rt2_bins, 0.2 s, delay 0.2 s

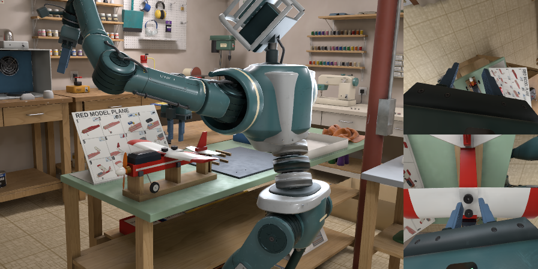R 424 -35 195, 1 0 -100, -100 -5 -1, 36. L 485 413 466, 34 7 -94, 69 -70 20, 55. Base. Camera -538 1203 517, 55 -81 -19, -82 -57 2

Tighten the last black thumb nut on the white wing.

0 119 128 146 128 127 128 107 128 128 128 128 128 128 129 128 128 128
